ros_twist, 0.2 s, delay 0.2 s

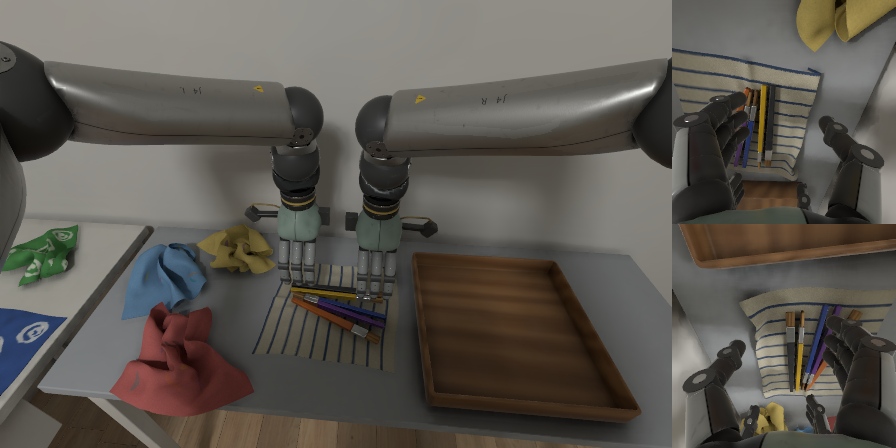R 568 -29 70, 0 -1 -100, -100 1 0, 93, tips 0 -56 145, 23 55 147, 0 55 147, -23 55 147. L 582 112 68, 1 1 -100, 100 -1 1, 84, tips 0 51 145, 23 -50 147, 0 -50 147, -23 -50 147. Base. Camera 140 8 551, 75 7 -66, 9 -100 0

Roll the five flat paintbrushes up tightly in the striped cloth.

right_twist: {linear: {x: -0.031, y: 0.004, z: 0.014}, angular: {x: 0.00, y: 0.00, z: 0.00}}
right_gripper: {position: 0.100}
right_thumb: {thumb_x: 0.000, thumb_y: 0.000, thumb_z: 0.000}
right_index: {index_x: 0.000, index_y: 0.000, index_z: 0.000}
right_middle: {middle_x: 0.000, middle_y: 0.000, middle_z: 0.000}
right_ring: {ring_x: 0.000, ring_y: 0.000, ring_z: 0.000}
left_twist: {linear: {x: -0.024, y: -0.002, z: 0.012}, angular: {x: 0.00, y: 0.00, z: 0.00}}
left_gripper: {position: 0.085}
left_thumb: {thumb_x: 0.000, thumb_y: 0.000, thumb_z: 0.000}
left_index: {index_x: 0.000, index_y: 0.000, index_z: 0.000}
left_middle: {middle_x: 0.000, middle_y: 0.000, middle_z: 0.000}
left_ring: {ring_x: 0.000, ring_y: 0.000, ring_z: 0.000}
cmd_vel: {linear: {x: 0.000, y: 0.000}, angular: {z: 0.00}}
